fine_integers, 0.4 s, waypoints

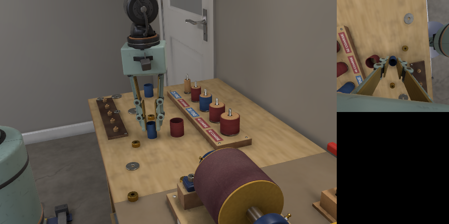R -11 -513 852, 0 0 -100, 34 94 0, 29. Base. Camera -930 -314 1300, 88 -24 -41, -29 -95 -6
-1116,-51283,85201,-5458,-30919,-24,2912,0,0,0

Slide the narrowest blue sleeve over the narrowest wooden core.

45,-52278,89530,-5461,-30922,-18,2632,-13,1,0
